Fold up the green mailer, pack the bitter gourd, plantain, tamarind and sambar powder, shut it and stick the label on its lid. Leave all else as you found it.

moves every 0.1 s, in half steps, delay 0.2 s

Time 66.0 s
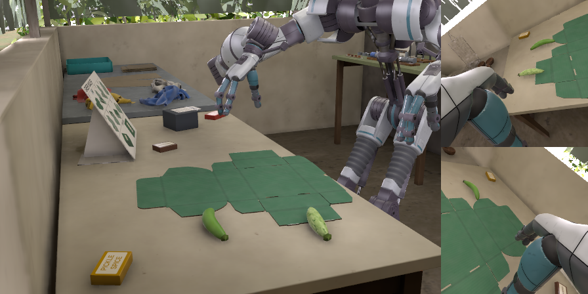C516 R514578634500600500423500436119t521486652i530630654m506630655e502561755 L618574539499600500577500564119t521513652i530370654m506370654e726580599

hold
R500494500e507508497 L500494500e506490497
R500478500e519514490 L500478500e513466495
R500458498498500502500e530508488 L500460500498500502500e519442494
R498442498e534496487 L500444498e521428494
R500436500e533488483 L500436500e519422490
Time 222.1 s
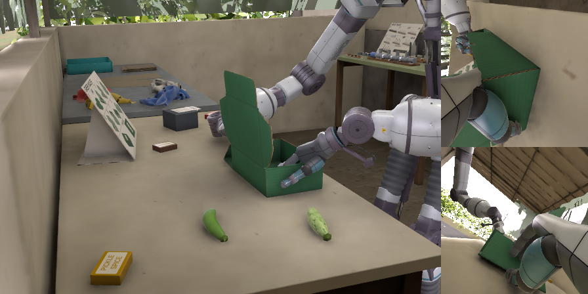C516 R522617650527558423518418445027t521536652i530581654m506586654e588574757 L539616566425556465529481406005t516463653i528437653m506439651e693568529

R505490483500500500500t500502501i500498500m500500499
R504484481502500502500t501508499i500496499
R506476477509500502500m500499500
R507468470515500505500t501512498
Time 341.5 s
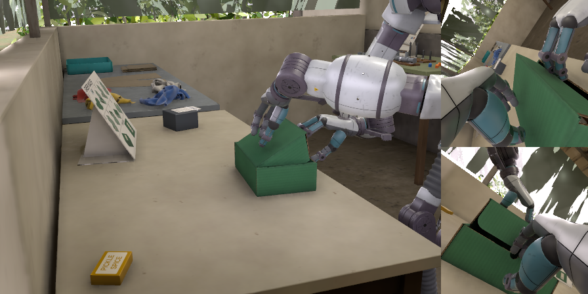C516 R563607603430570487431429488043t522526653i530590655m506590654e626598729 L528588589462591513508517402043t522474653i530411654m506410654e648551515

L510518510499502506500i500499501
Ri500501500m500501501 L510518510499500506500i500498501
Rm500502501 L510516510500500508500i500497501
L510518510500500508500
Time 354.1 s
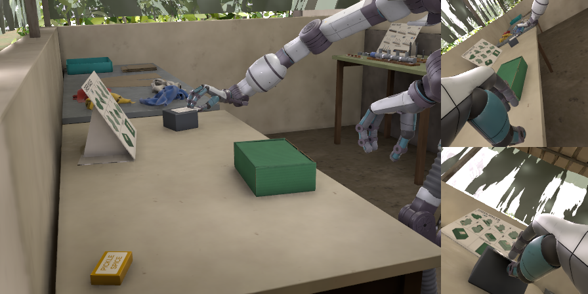C516 R469607776430554454454416470006t522548653i530575655m506575655e602534786 L596585536489598514562517423043t522474653i530410655m506410654e724517484

hold
Rt500504499i500495499m500497500
Ri500494499m500497499
Rt500504499
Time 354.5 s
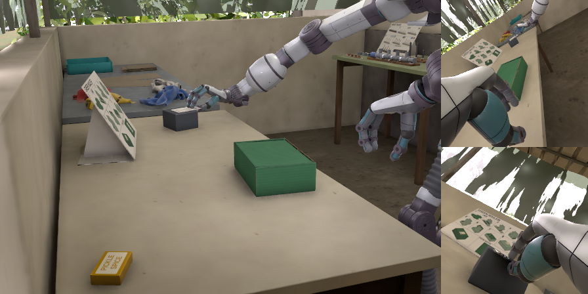C516 R469607776430554454454416471003t522551652i530574654m506575654e602534786 L596585536489598514562517424043t522474653i530410655m506410654e724517484

Rt501505499i500493498m500497499
Rt501505498
Rt501506498i499492498m500496499
Ri499491497
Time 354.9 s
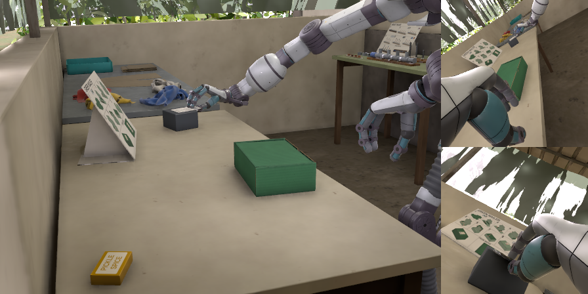C516 R469607776430554454454416471001t522552652i530573655m506574654e602534786 L596585536489598514562517424043t522474653i530410655m506410654e724517484

Rt501507498
Rm501496498
hold
hold
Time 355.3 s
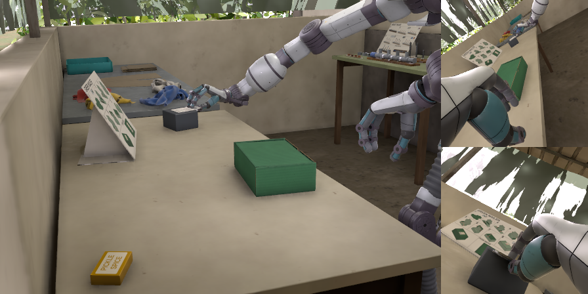C516 R469606776429554454454416471000t522552652i530573655m505574655e602534786 L596585536489598514562517424043t522474653i530410655m506410654e724517484

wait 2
R500498500
R500488500
R498476498
R495462497
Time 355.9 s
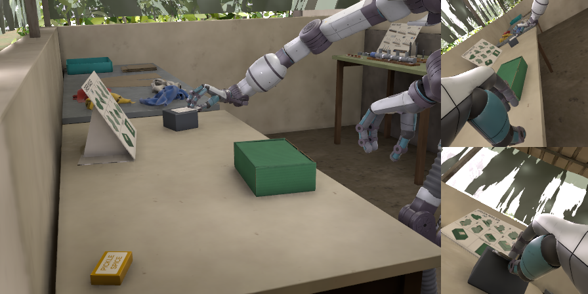C516 R469606776430554454454416471000t521553652i530573655m506573654e602534786 L596585536489598514562517424043t522474653i530410655m506410654e724517484

R493448495t501505498i500497499m499500500
R491440494t500504499i501500500
R491436494m500500501
R493430497t500504499i500499500e513450528
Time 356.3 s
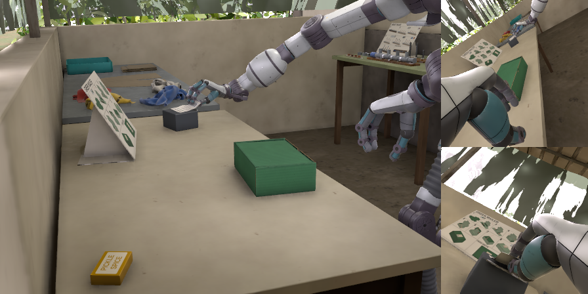C516 R468600776430555455454416471000t522552652i529568653m506571653e604529790 L596585537489598514562517423043t522474653i530410655m506410654e724517484

R498426498i499498499m500499500
R500424502t500504498i499497499m500498499
R500424502
R500430500
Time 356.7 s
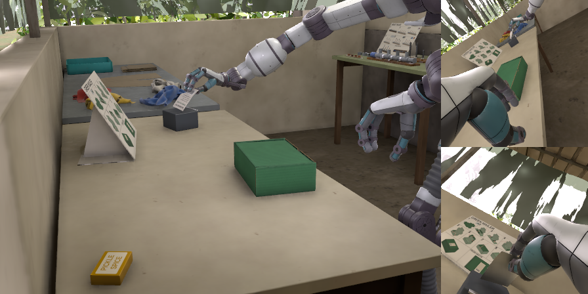C516 R466586774430555455454416470000t522553652i530570654m506572654e607519796 L596585536489598514562517424043t522474653i530410655m506410654e724517484

R500456498
R500484500
Rt501505499
hold
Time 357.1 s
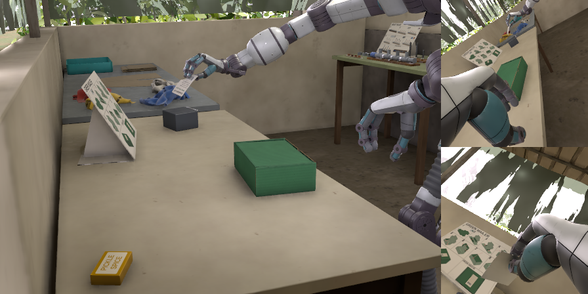C516 R466572775430555455454416470000t522553652i529569654m506571654e611512800 L596585536489598514562517423043t522474653i530410655m506410654e724517484

Rt500505499
hold
R502498500
hold
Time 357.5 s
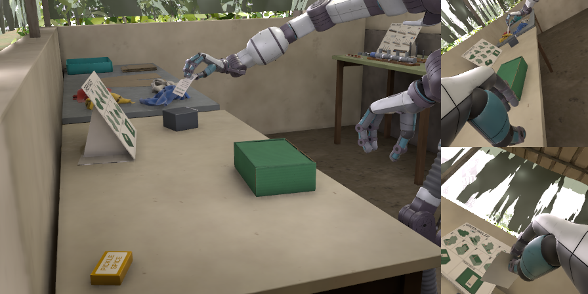C516 R466572775430555454454416470000t522553652i530569654m506571654e611512800 L596585536489598514562517423043t522474653i530410655m506410654e724517484

hold
hold
R522500453500504500500 L455502521506506497500t500496500i500504500m500503500
R541500407500506500500 L410502542513514493500t500495500i500505500m500505500
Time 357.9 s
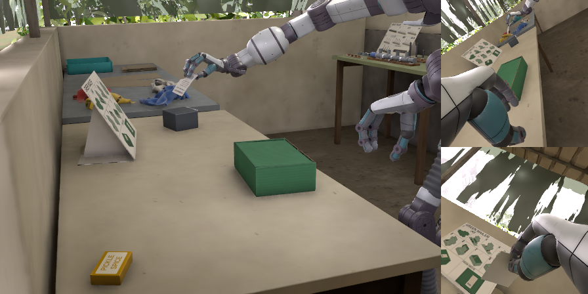C516 R467572775430555454454416470000t522553652i530569654m506571654e612512801 L596585536489598514562517423043t522474653i530410655m506410654e724517484

R552502378500508500500t500505498 L384504555517518491500i500505500
R550500378500506500500t501507498i500496499 L382502553517516491500t500496500i500505500m500505500
R552502380500506500500t501508497i500495499m500498499 L384502555515516491500t500496500i500505500m500505500e355566540
R553500382500506500500m500497499 L387500556515516491500t500496500i500505500m500505500
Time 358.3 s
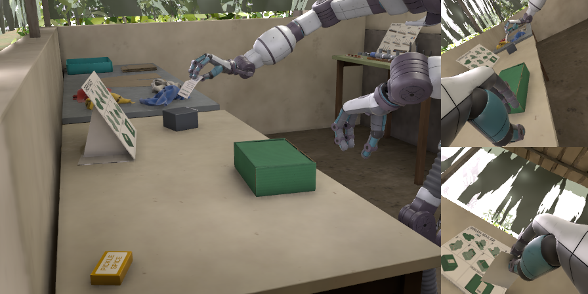C516 R474572756427554458453416473000t522553652i529569654m506571654e618508805 L579585545495597523555522420034t522469653i530415655m506415654e707532487

R553500382500506500500i500494498 L389500556513516491500t499496500i500505500m500505500
R553500382500504498500e500498500 L389502556512516490500t499496500i500505500m500505500
R551500382500504500500e489502494 L386502554512516490500t500496500i500506500m500505500
R551498382500506500500t501508497 L384502555512516490500t500496500i500506500m500505500
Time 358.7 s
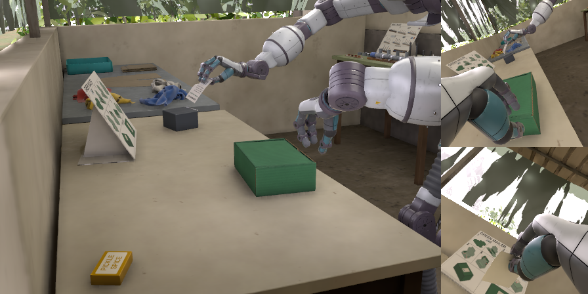C516 R485572732425555462451416475000t522553652i530569654m506571654e621506807 L556585557506594534547527416023t521465653i530421655m506421654e676544497

R551502382500506500500 L386506554512516488500t500495500i500506500m500505500
R551500382500506500500 L394502553510514490500t500495500i500506500m500505500
R551500382500506500500 L433500535505510495500t500495500i500506500m500505500
R551500382500506500500 L474500513t500495500i500506500m500505500
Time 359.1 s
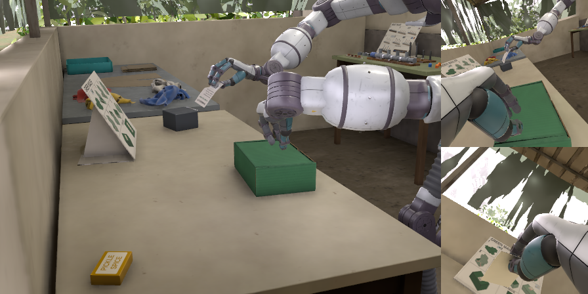C516 R495572708424555466450416477000t522553652i530569654m506571654e618508805 L533585568518589541539532414012t521460653i530428655m506427654e645547514

R554498380500506500500 L499500496498498500500t500495500i500505500m500505500
R556496377500506500500e455550458 Lt500495500m500505500
R552498380500506500500e449552449 Lt500495500
R547500383500508500500e446558441 Lt500497500i500501499m499500500
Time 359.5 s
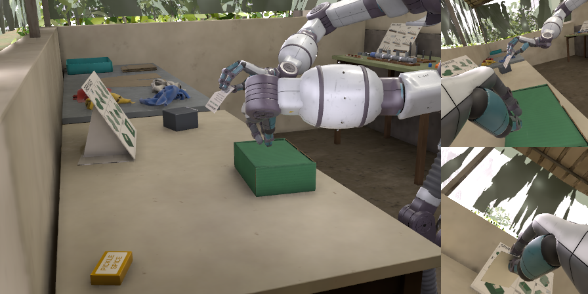C516 R506572684422555469449416480000t522553652i530569654m506571654e612517800 L528585571521588542538532413000t522454653i530434655m506433655e633545523

R549504383500508500500e446568433 Lt500494498i500505498m500502499
R551500382500506500500e447570425 Lt501486495i499510496m500505498
R553498382500506502500t500507498i500497499m500498500e447572416 Lt502484494i499511496m501506498
R551498382500508502500t500506498m500499500e449574404 Lt501492497i499506497m500502499e499494496
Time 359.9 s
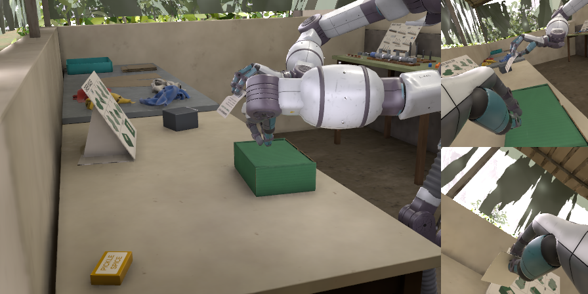C516 R516572660421555474448416483000t522553652i530569654m506571654e601529788 L527585572521588542538532413000t521450653i530435655m506436654e633545523

R550500380500508500500e451576395 Lt501499499i500502499m500499500
R548498381500506500500t500505498i500498499e456572386 Lt500500499
R550502380500506500500e463572381 Li501502500
R551498382500508500500e468568374
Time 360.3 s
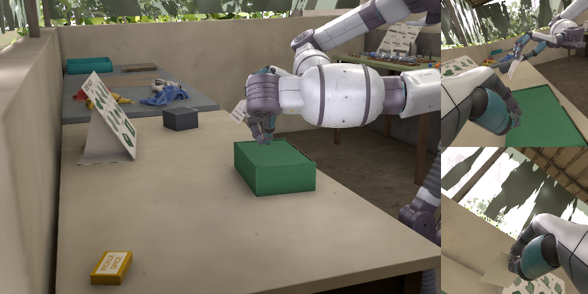C516 R526571635419555478447416486000t522553652i530569654m505571654e590544769 L528585571521588542538532413000t521450652i530435654m506438653e633545522

R551500382500508500500i500497499e475564368
R546508387500508500500e483560371 Lt501498500
R532520400500506500500e492550385
R518532421500504500500e501538410
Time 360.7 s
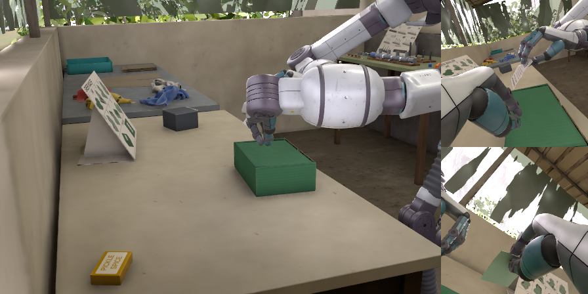C516 R536571611418555482446416489000t522553652i530569654m505571654e583558743 L528585571521588542538532413000t521451652i531436655m506437653e633545522

R508526456t500506498i499496499m500498499 Li499502499
Rt500505498
R500500500i500497499
hold
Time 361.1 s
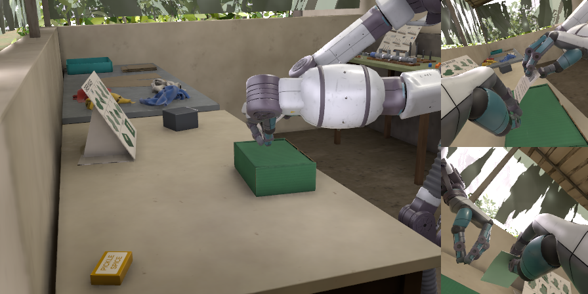C516 R540576597418555484446416490000t522553652i530569654m505571654e583566724 L528585571521588542538532413000t521451653i530436655m506437653e633545522

R498502500
R490518500
R484534499
R486542501500500502500
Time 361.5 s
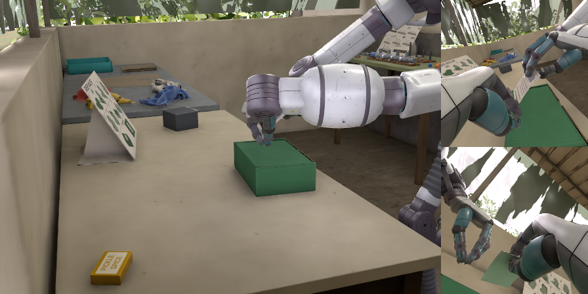C516 R540576598418555484446416490000t522553652i530569654m505570654e583566724 L528585571521588542538532413000t521451653i530436655m506437653e633545522

R492540502499500504500 L499500504
R504542501498500509500e510512498 L495504525
R513546502498500513500e511516496 L491510551
R517550503497500515500e515520495 L488514567
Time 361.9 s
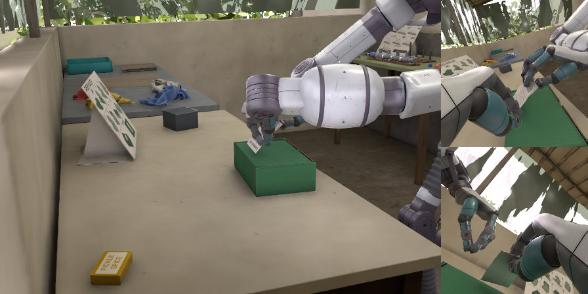C516 R537585598417553484448415490000t522553652i530569654m505570654e585568724 L527585572521588542538532413000t521451653i530436655m506437653e633545522

R519550504497500515500 L488514567
R517544503498500513500 L490514563
R515538501498500509500 L492520556
R506522501 L499530547
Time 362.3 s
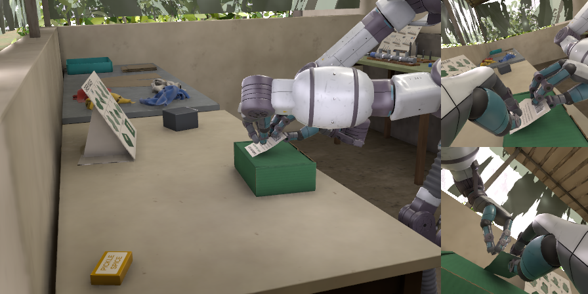C516 R541594598412544483457410492000t522553652i530569654m505570654e588572723 L525588585521588542538532413000t521451653i530436655m506437653e631547527

R502510502500500502500 L504536534
L506536519
L503528506
L500520500e500502502
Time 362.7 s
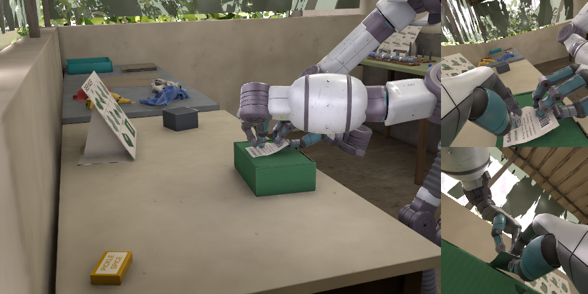C516 R542598598410541482460409492000t522553652i530569654m505570654e590575722 L525594594521588542538532413000t521451653i530436655m506437653e630551531

L500518498
L502514498m500499501
L502512498
Rt500507498i499495499 L504496499t501493498i500505498m500501500
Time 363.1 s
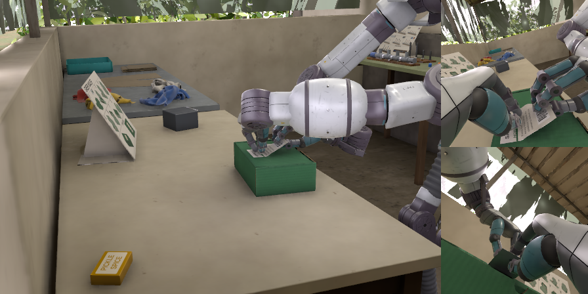C516 R542598599410541483460409492000t522553652i530570654m505570653e590575722 L525597594521588542538533413000t521451653i530436655m506438653e630552532

L508484500t502485495i499511496m500504499
L517484503t503476491i499516493m500507497
Rm501498499 L525492505
Rt500505499i500497499 L521508504
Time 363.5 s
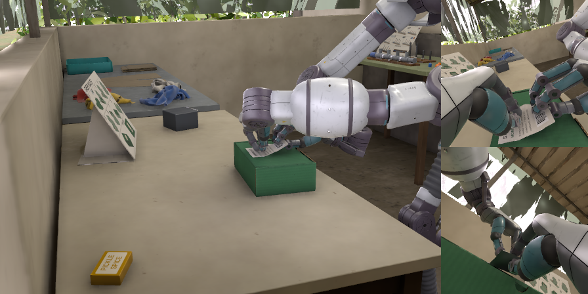C516 R542598598410541483460409492000t521553652i530569654m505570654e590575722 L527595594521588542538532413000t521449652i530436655m506438653e631553531

L510516500
Rt500505498m500498500 L502518502
Rt500507498 L502520502
Rt501509496m500498499 L502518502
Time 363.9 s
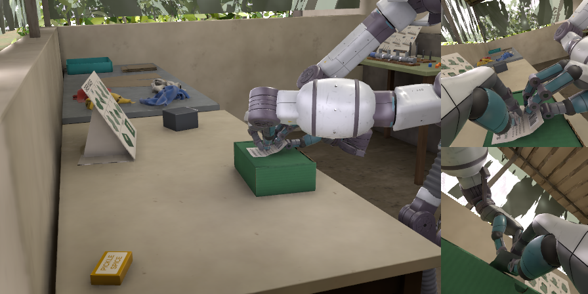C516 R542598598410541483460409492000t521552653i530569654m506570654e590575722 L530596595521588542538532413000t520447652i530436655m505439653e634554529

Rt501511496i500496498
Rt501512496
Ri500496498
Rt501509497i500497499
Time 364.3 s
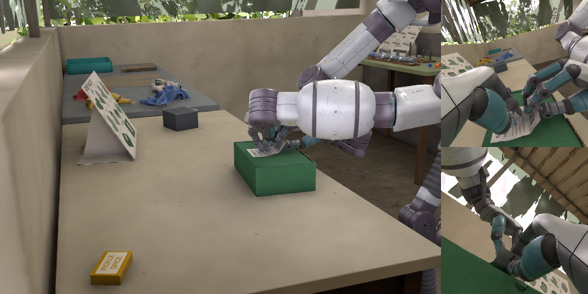C516 R542599599410541483460409492000t521551653i530569654m506570654e590575722 L530597595520588542538533413000t521446652i530436655m505439653e635555529

R500494498t500503499i500499500m500499500
R500490498t500499500i500500501m500501500
R500490498t500499500i500501500
R500492500
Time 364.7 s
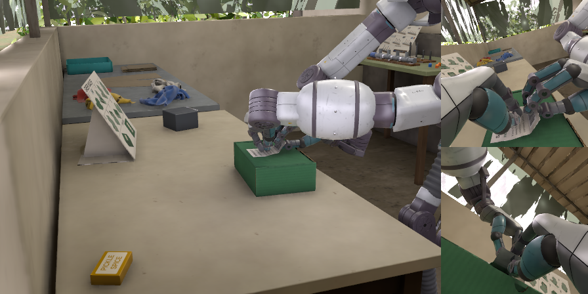C516 R542598599410541483460409492000t521550653i530569654m506570654e590575722 L530597595521588542538533413000t521446652i530436655m505439653e635555529

R502492500t501502499i500502499m500502500
R502492500t501501499i500504500m500503500
R500492500t501496498i500507500m500507500
R500492500t501491498i500510501m500510501
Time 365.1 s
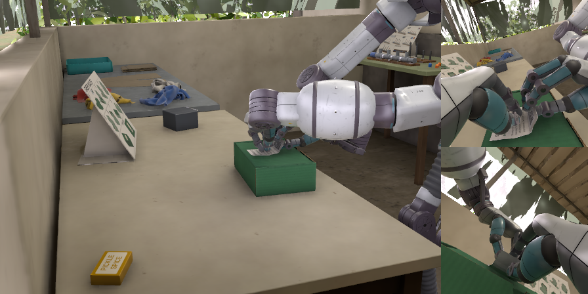C516 R542597598410541483460409492007t520544654i530570654m506571654e590575722 L530597595520588542538533413000t520446652i530436655m505439652e635555529

R504494501t502492498
R508498500t502495498m500504501e496496501
R510500500i500501500 L500514500m501504498
R510500500t501502498m500499500
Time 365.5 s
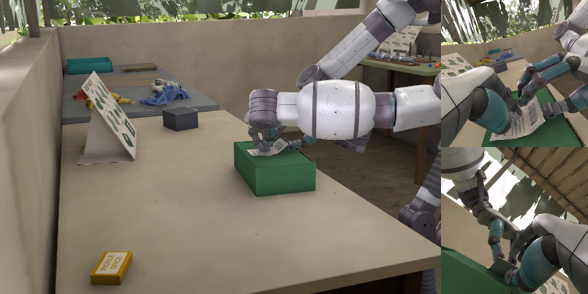C516 R542595599410541483460409492029t521531653i530580655m506581655e590574723 L530597595520588542538533413000t520446652i530436655m506439652e635555529

R515500501t501504499
R517500503t500504499
R517500503t500505500
R517500503t499506499
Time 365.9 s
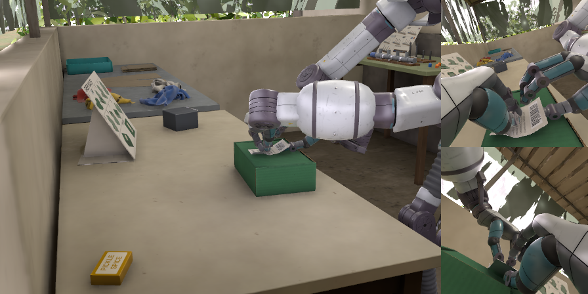C516 R543595599410540482460409492030t522530652i530581655m506581655e590574723 L530597595521588542538533413000t521446652i530436655m506439652e635555529

R519500503t499507500
R523500504t499507499
R527500505t499506499
R532500506t499505499
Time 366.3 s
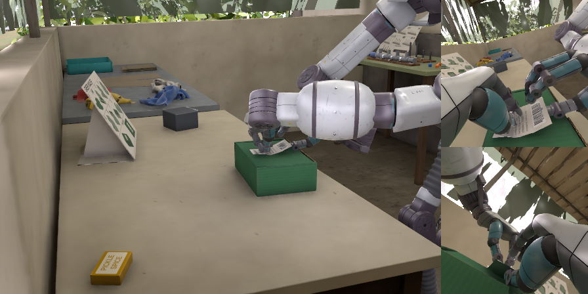C516 R546595599410540483460409492026t522533653i530581655m506581655e590575723 L530597595521588542538533413000t521446652i530436655m506439652e635555529

R540502509e507508505
R549502509e509508504
R559502509e515512503
R561498511e517514505
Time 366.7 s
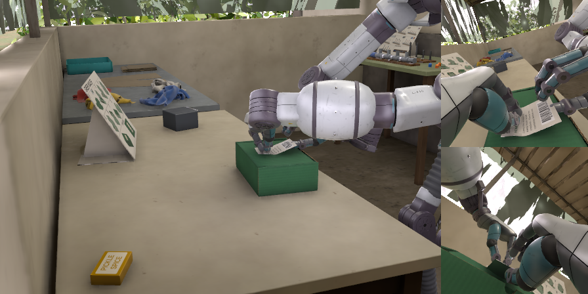C516 R552595601410540482460409492024t522536653i530581655m506581655e592576724 L530597595520588542538533413000t520446652i530436655m506439651e635555529

R542502508
Rt499500500
Rt500499501
Rt500498501 Lt502487494i499511495m500502500
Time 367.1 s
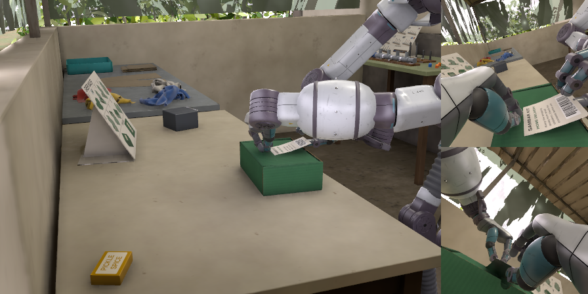C516 R562595602410541482460409492021t521539652i530581655m506581655e595578725 L530597595520588542538533413000t520446652i530436655m506439652e635555529

Rt500498501 Lt501495497i500506497m499499501
Rt500498500 Lt500502500i500501500m499497503
Lt500503500i501500500
Rt501498500
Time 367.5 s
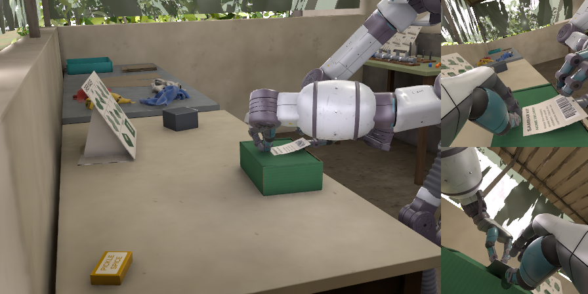C516 R562595602410541482460409492023t521537653i530581655m506581655e595578725 L530597595520588542538533413000t520448651i531436654m506439652e635555529

R496504499 Li500501500
hold
R498502500 Li499501500
hold
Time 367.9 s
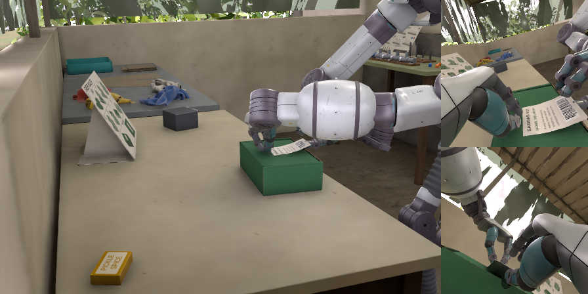C516 R561595602410541483460409492025t521535653i530581655m506581655e595578725 L530597595520588542538533413000t521450652i531435655m506439652e635555529

R498502500i500497500m500496500 Lt500499500
R498506498i500495500m500495500 Lm500497502
R498508498i500495500m500495500 Li500501499
R498508498i500495500m500495500 Lm500498502
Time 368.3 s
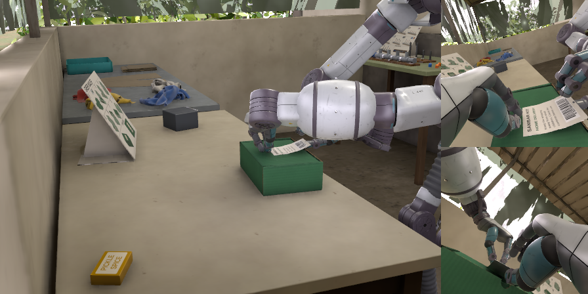C516 R561596602410541483460409492023t522535653i530579655m506579655e595579725 L530597595520588542538533413000t520450652i531436655m506439652e635555529

R496506499i500495500m500495500
R496508499i500495500m500495500 Lt500499500
R498508498i500495500m500495500
R498508500i500494500m500495500
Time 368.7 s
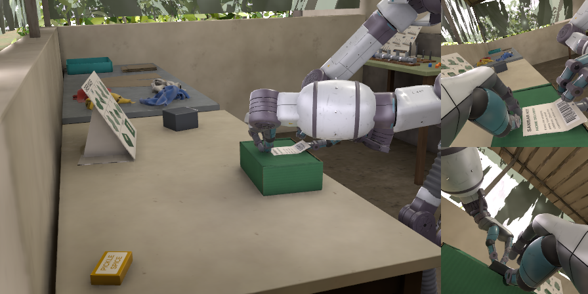C516 R561597602410541483460409492017t521535653i530573655m506572655e595579725 L530597595520588542538533413000t521450652i531436654m506439652e635555529

R496508501i500494500m500494500 Lt500498500i499502500
Rt500501500i500499499m500499499
R496506499t500504500i500499499m500500499
Rt500507499i500497498m500500499
